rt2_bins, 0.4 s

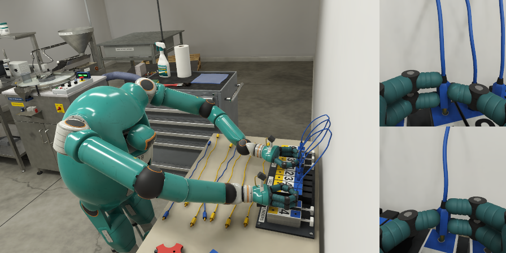R 745 -40 84, 97 25 -1, 25 -96 12, 6, tips 0 -11 129, 12 11 131, -12 12 131. L 740 170 87, 98 -22 -2, -22 -97 -9, 5, tips 0 13 130, 12 -9 132, -12 -10 131. Base. Camera 762 -878 737, -37 82 -43, 92 37 -10

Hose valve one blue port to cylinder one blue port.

0 131 128 123 128 128 128 255 128 128 128 128 128 128 128 128 128 132 127 124 128 128 128 255 128 128 128 128 128 128 128 128 128 128 128 128
